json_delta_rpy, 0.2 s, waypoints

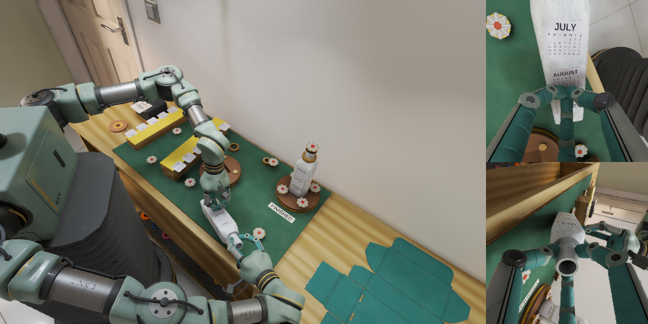R 561 -157 122, -36 87 -35, 19 43 88, 23, tips 0 -19 146, 16 10 146, -17 10 146. L 513 -15 111, -3 -26 -96, -71 -67 20, 0, tips 0 6 147, 6 -4 147, -7 -4 147. Base. Camera 492 -510 898, 14 65 -75, 99 -16 4

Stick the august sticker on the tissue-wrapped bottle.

{"right": {"position": {"x": -0.5, "y": 1.0, "z": 0.3}, "rotation": {"roll": 0.0, "pitch": 0.0, "yaw": 0.2}, "grip": 0.06, "thumb": {"thumb_x": 2.0, "thumb_y": 20.0, "thumb_z": -10.0}, "index": {"index_x": -24.8, "index_y": -15.1, "index_z": -17.0}, "middle": {"middle_x": 25.3, "middle_y": -10.7, "middle_z": -14.0}}, "left": {"position": {"x": 0.4, "y": -1.4, "z": -3.8}, "thumb": {"thumb_x": 0.0, "thumb_y": -3.9, "thumb_z": -3.0}, "index": {"index_x": -3.9, "index_y": 2.3, "index_z": -2.8}, "middle": {"middle_x": 5.1, "middle_y": 2.7, "middle_z": -2.7}}, "base": {"forward": 0.0, "left": -0.1, "turn_left": 0.0}}
